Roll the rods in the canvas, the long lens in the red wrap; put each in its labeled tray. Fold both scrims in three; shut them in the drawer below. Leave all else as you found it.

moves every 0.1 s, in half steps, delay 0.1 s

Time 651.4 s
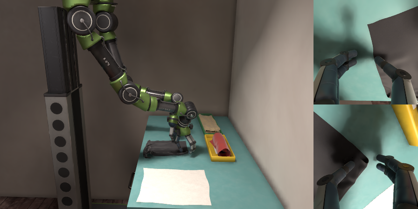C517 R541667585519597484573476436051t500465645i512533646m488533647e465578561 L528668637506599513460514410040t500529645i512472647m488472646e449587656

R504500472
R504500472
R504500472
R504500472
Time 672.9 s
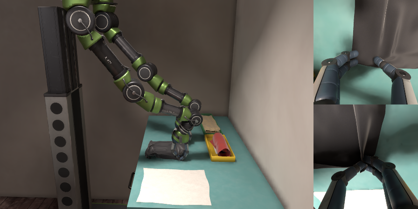C517 R531669571502600500600498494000t500492645i512502646m488504646e472574558 L538669623500600500400500507033t500526645i512476646m488476647e486567642

L486502501t500496500i500504500m500505500
L486502503t500496500i500504500
L488502502t500496500i500504500m500504500
L488502502t500496501i500504501m500504501
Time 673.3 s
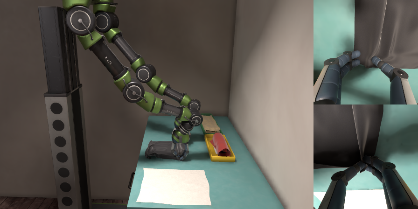C517 R531669571502600500600498494000t500492645i512502646m488504646e471574558 L537669623499600500400499507024t500521645i512480646m488481646e484569643

Lt500496501i500504501m500504501
L488502501t500496500i500504500m500504500
Lt500494500i500505500m500505500
L488502501t500494500i500505500m500505500
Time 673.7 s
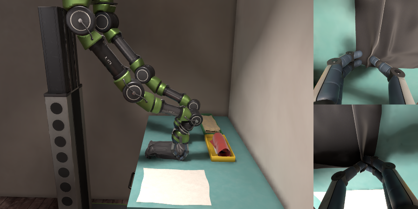C517 R531669571502600500600498494000t500492645i512502646m488504646e471574558 L536669623499600500400499507014t500516646i512485646m488485646e482570643

L490502502t500495500
Lt500494500i500504500m500504500
Lt500494500i500505500m500504500
L496504501t500495500m500504500
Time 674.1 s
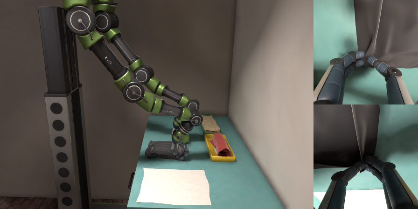C517 R531669571502600500600498494000t500492645i512502646m488504646e472574558 L535669623499600500400499507004t500510646i512489647m488490646e481571643

Lt500494500i500505500m500505500
L496504501t500494500i500505500m500505500
Lt500494500i500505500m500505500
Li500506500m500505500
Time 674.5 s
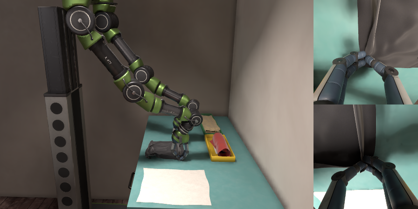C517 R531669571502600500600498494000t500492645i512502646m488504646e472574558 L535669623499600500400499507000t500505646i512493647m488494647e481571643

Lt500498499i500507499m500506499
Lt500492496i500506497m500505497
Lt500483491i500513494m500512494
Lt500475485i500518490m500518490
L494504501t500474485i500520490m500519490
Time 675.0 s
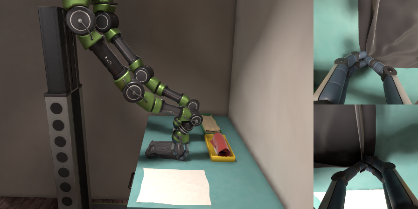C517 R531669571502600500600498494000t500492645i512502646m488504646e472574558 L535669623499600500400499507000t500503646i512494647m488497647e481571643

hold
hold
L496498501t500477486i500519490m500515492
L496496501t500490492i500508494m500504496
L494492499502498500500t500512499i500489499m500485500
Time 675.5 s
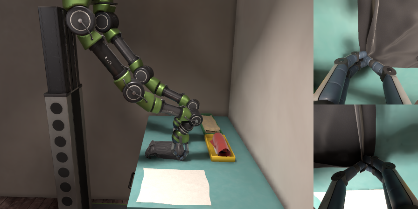C517 R531669571502600500600498494000t500492645i512502646m488504646e472574558 L535669623499600500400499507000t500501644i512495647m488498646e481572643

L491488498502498498500t500526501i500477500m500479501
L489486496i500478501m500475501
L489488494t500520501i500484501m500482501
L487492495i500492500
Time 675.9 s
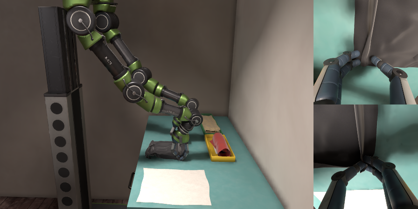C517 R531669571502600500600498494000t500492645i512502646m488504646e471574558 L534667622500600500400500506035t500526645i512474647m488475646e477574644

L489496494500500498500t500505500
Lm500498500
hold
hold
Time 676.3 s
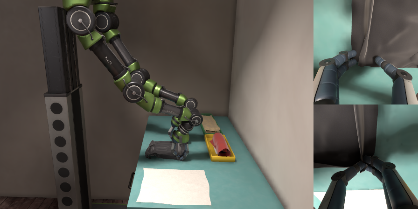C517 R531669571502600500600498494000t500492645i512502646m488504646e471574558 L533667622500600500400500506043t500531645i512470647m488470647e475576644

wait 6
L500500500t500498500i500502500m500502500
L500502500t500490498i500507499m500507499
L502506502t500498500i500502500m500502500
L503508503t500490497i500509498m500509498
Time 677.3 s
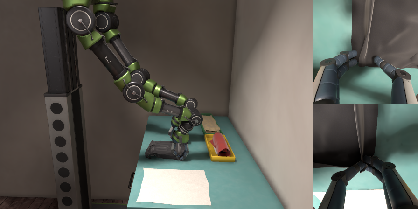C517 R531669571502600500600498494000t500492645i512502646m488504646e471574558 L533667622500600500400500506034t500525645i512474646m488474646e475575644

L503508503t500502501i500500501m500500501
L502506502
Li500497501m500497501
L500500500
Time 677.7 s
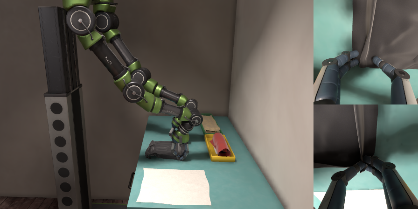C517 R531669571502600500600498494000t500492645i512502646m488504646e471574558 L534669622500600500400500506034t500526645i512475647m488475647e477574644

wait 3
L498500500
L498502500
L498504500
L498504500
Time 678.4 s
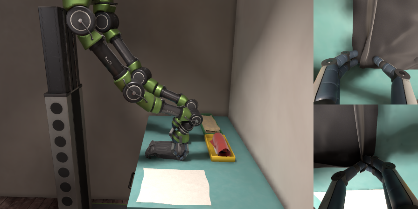C517 R531669571502600500600498494000t500492645i512502646m488504646e471574558 L534669622500600500400500506036t500527645i512474647m488474647e478574643

L498504500
L496504501
Lm500499500
L496504501
hold
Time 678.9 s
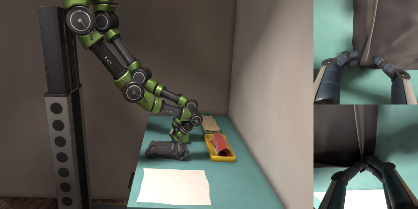C517 R531669571502600500600498494000t500492645i512502646m488504646e472574558 L534669622501600500400501506035t500527645i512475646m488475646e478573643

hold
Lt500495500i500504500m500504500
L494504501
L494502501i500504500m500504500
L492502502t500495500i500504500m500504500
Lt500495500i500504500m500504500
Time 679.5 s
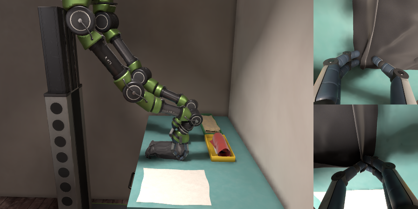C517 R531669571502600500600498494000t500492645i512502646m488504646e472574558 L534669622500600500400500506027t500523645i512479646m488479646e478574644

L492502502t500495500i500504500m500504500
Lt500495500i500504500m500504500
L494502499t500495500i500504500m500504500
Lt500495500i500504500m500504500
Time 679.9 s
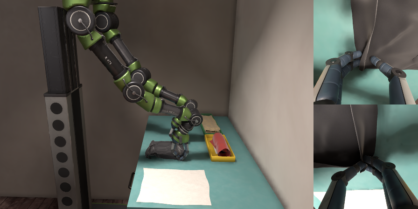C517 R531669571502600500600498494000t500492645i512502646m488504646e472574558 L533669622500600500400500506018t500518646i512483646m488483646e476574644

L494502499t500495500i500504500m500504500
Lt500495500i500504500m500504500
L494502501t500495500i500504500m500504500
L494504501t500495500i500504500m500504500
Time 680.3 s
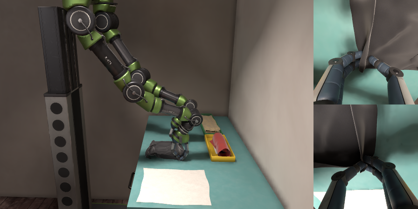C517 R531669571502600500600498494000t500492645i512502646m488504646e472574558 L532669622500600500400500506009t500513646i512488646m488488646e476575644

Lt500495500i500504500m500504500
L496502501t500495500i500504500m500504500
Lt500495500i500504500m500504500
Lt500495500i500504500m500504500
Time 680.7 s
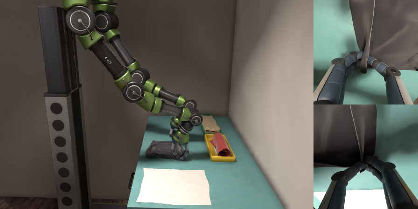C517 R531669571502600500600498494000t500492645i512502646m488504646e472574558 L532669622500600500400500506000t500509646i512492646m488492646e475575644

Lt500494500i500505500m500504500
L498504500t500494499i500505500m500505500
Lt500496499i500506500m500506500
Lt500498499i500506499m500507499
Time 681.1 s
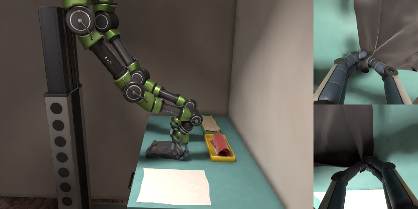C517 R531669571502600500600498494000t500492645i512502646m488504646e472574558 L532669622500600500400500506000t500507647i512494648m488494648e475575644

Lt500488495i500508496m500508496
Lt500479489i500514492m500514492
Lt500472484i500519489m500519489
hold
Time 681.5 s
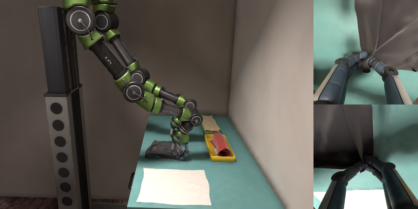C517 R531669571502600500600498494000t500492645i512502646m488504646e472574558 L532669622500600500400500506000t500507646i512496647m488495647e475575644

hold
hold
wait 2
R496492501499500494500 L494498501499500496500
R490480502499500488500 L490488502499502488500
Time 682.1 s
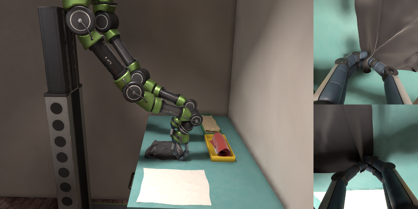C517 R531669571502600500600498494000t500492645i512502646m488504646e471575558 L532669622501600500400501506000t500506646i512496647m488495647e475576644

R482458502497502478500 L482472502499502478500
R472440502498502470500 L474454501498502470500
R460430502499502465500 L462442502497500466500
R451430502499500465500 L454438504496500464500
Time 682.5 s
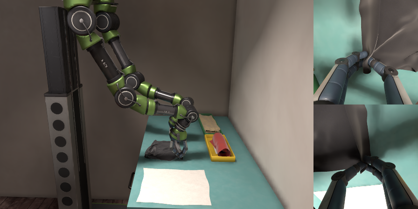C517 R529663572515599499599485494000t500492645i512502646m488504646e453584555 L530664622513599499401513507000t500506646i512496647m488495647e458584649

R446434503499500465500 L448438505499500465500
R444436504497500466500 L447438503499500465500
R444438504497500466500 L446438503499500467500
R444436504497500468500 L444438504497500468500
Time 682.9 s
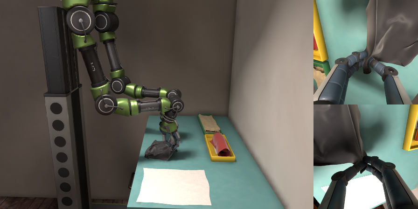C517 R521651572534594498594466494000t500492645i512502646m488504646e432589552 L522654623532595498406533506000t500506646i512496647m488495647e438589655

R444436504499500467500 L446438503497500468500
R446436503500500469500 L446440503497500468500
R447436503500500469500 L447440503499500467500
R447436503498500470500 L449440503497500468500
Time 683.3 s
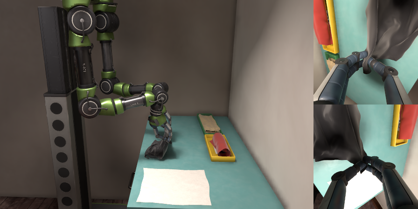C517 R512641573550586497586449494000t500492645i512502646m488504646e415590548 L514644623549587497413550506000t500506646i512496647m488495647e422590662

R447436503498500470500 L452438504498500470500
R449436503498500470500 L452438504498500470500
R451436502498500470500 L454438504498500470500
R453434502498500470500 L456436503498500470500
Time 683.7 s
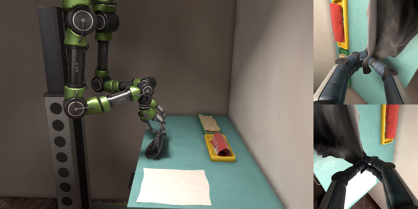C517 R504630573565576496576435495000t500492645i512502646m488504646e401588541 L506633624564577496423564505000t500506646i512496647m488495647e409588670

R457432501498500472500 L460434502498500470500
R462430502500500473500 L465432501498500472500
R468428503499500474500 L469432500499500474500
R472430502499500476500 L476432501499500476500
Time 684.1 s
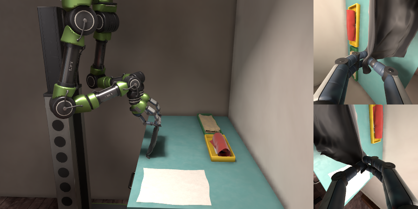C517 R497618574576565495565424496000t500492645i512502646m488504646e392585533 L500622624576565495435576504000t500506646i512496647m488495647e402584680

R478442501500498480500 L480444502500500480500
R484456499499498484500 L486458503499500484500
R490474500500500490500 L492474500
hold
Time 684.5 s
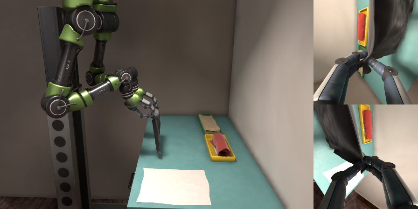C517 R494608574583556495555417497000t500492645i512502646m488504646e389582527 L497612624583556495444583504000t500506646i512496647m488495646e400582686

hold
L500500500
hold
R500500500
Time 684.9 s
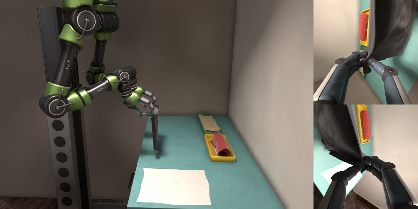C517 R494607574584554495554416496000t500492645i512502646m488504646e389582526 L497611624583555495445583503000t500506646i512496647m488495646e400582686

hold
hold
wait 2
R500500500 L502502500
hold
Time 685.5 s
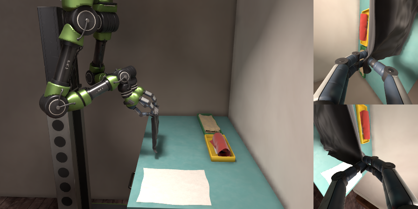C517 R494607574584554495554416496000t500492645i512502646m488504646e389582527 L497611624583555495445583504000t500506646i512496647m488495646e400582686

hold
R500500500
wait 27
R498502500 L498502500
R498512500e502512500 L498512500e500512502
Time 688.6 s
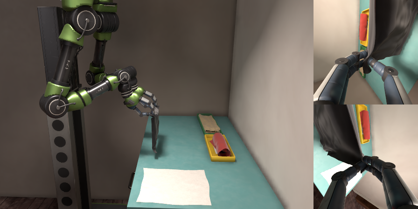C517 R494607574584554495554416496000t500492645i512502646m488504646e389582527 L497612624583555495445583503000t500506646i512496647m488495646e400582686

R500524500e502526500 L498524500e500524502
R500530500e502532502 L500528500e500532500
R500522500e500524502 L500520500e500524500
hold
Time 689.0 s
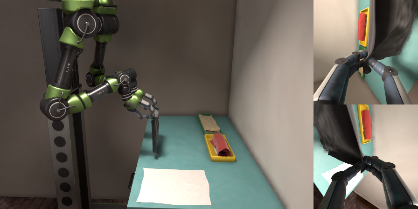C517 R494612574584555495554416496000t500492645i512502646m488504646e389586527 L497616624583555495445583504000t500506646i512496647m488495646e400586686

hold
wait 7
R502506500498500502500 L502506502
R504516499499500504500 L504516501500500502500
R512530499500498508500 L512528499502500508500
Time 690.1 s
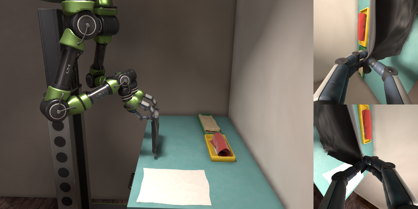C517 R494613574583555495555417496000t500492645i512502646m488504646e390587527 L497617624583555495445583504000t500506646i512496647m488495646e400587686

R518540498501498512500 L518538498501500512500
R528546498501500516500 L526542499501498516500
R533546499502500520500 L531544500502498518500
R538546498500500520500 L535542499502500520500
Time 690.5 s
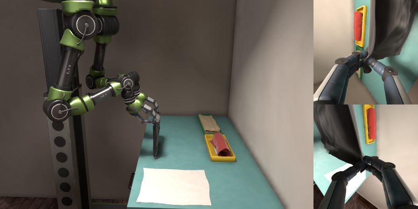C517 R497619574579561495561421496000t500492645i512502646m488504646e392589533 L500623624579561495439579504000t500506646i512496647m488495646e402589679

R542544497501500522500 L538540498500500520500
R544542497500500520500 L542538497500500520500
R546540496502500520500 L544538497500500520500
R549540498502500520500 L545536499502500520500
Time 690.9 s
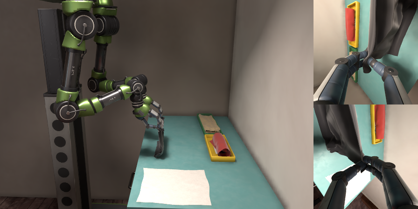C517 R504627573571570495570429496000t500493645i512502646m488504646e401592541 L507630624572570496431572504000t500506646i512496647m488495646e409592671

R551538497502500520500 L545536499502500520500
R549538498500500520500 L544536497502500520500
R546540496500500520500 L544538497500500520500
R546540496500500520500 L542538497500500520500
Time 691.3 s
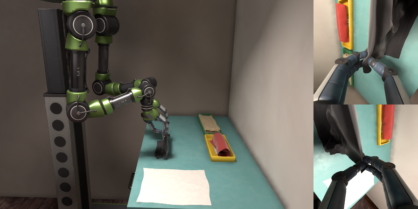C517 R513634573562578496578437496000t500493645i512502647m488504646e413594547 L514637623563578497423563505000t500506646i512496647m488495647e419594663

R544542497500500520500 L540538498500500520500
R545540499500500520500 L540538498502500520500
R542540497503500522500 L540538498503500522500
R542540497503500522500 L540538498503500522500
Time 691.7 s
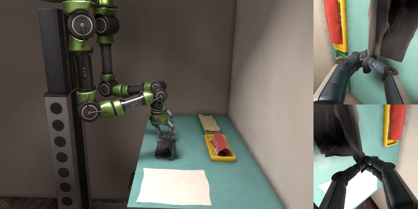C517 R520642572553585496585447495000t500493645i512502647m488504646e425595551 L521644623553585497416553505000t500506646i512496647m488495647e430595658

R542542497502500520500 L541538500500500520500
R543542499500500520500 L540538498500500520500
R543542499500500520500 L540538498500500520500
R544540497500500520500 L540536498502500520500
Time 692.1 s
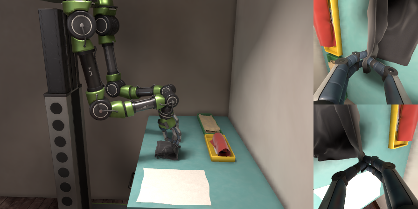C517 R528649572542591497591458495000t500493645i512502647m488504646e438593553 L528651622542591497410542506000t500506646i512496647m488495647e442593654

R544542497502500520500 L540538498502500520500
R544542497502500520500 L540538498503500522500
R542542497501500522500 L540540498501500522500
R546542496501500524500 L542540497501500526500
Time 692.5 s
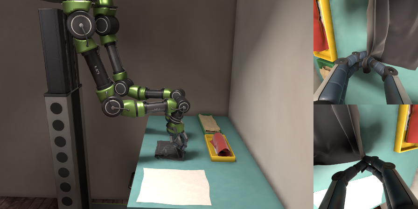C517 R535657571530595498595470495000t500493645i512502647m488504646e452589555 L535658622531595499405531506000t500506646i512496647m488495647e455590649

R547542498502500528500 L542540497500500531500
R540540498502500528500 L536536498503500532500
R530538498502500530500 L526534499503500532500
R518532498501500526500 L516528499502500528500
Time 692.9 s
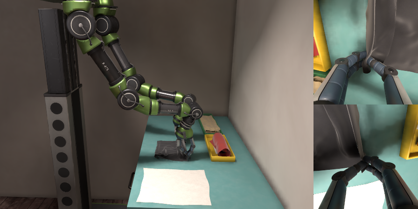C517 R543664571515599499599485494000t500493645i512503647m488504646e473578558 L542665621514599500401514506000t500505646i512496647m488495647e475580644

R508520500502500520500 L506520501501500522500
R496508501501500512500 L498508502501500514500
R492500500 L494502501500500508500
L494498501
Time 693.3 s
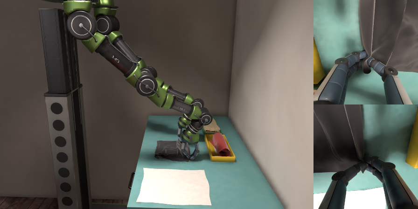C517 R545669571504600500600496494000t500493645i512503647m488504646e488564559 L544669621501600500400501506000t500505646i512495647m488495647e487570641

hold
hold
hold
hold
